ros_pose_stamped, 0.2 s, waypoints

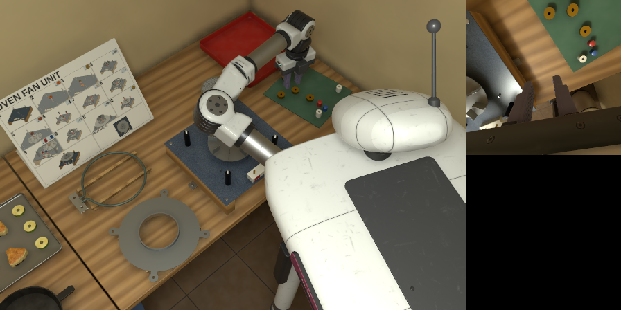R 681 -85 198, 0 0 -100, 16 -99 0, 29. Base. Camera -236 426 1311, 53 -18 -83, -32 -95 0
pose: {position: {x: 0.6812, y: -0.0846, z: 0.1980}, orientation: {x: 0.997, y: 0.083, z: -0.001, w: 0.002}}
gripper: {position: 0.0288}
base: {forward: 0.0000, left: 0.0000, turn_left: 0.000}

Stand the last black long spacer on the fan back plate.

pose: {position: {x: 0.7266, y: -0.1204, z: 0.1877}, orientation: {x: 0.994, y: 0.113, z: 0.002, w: 0.003}}
base: {forward: 0.0000, left: 0.0001, turn_left: 0.000}
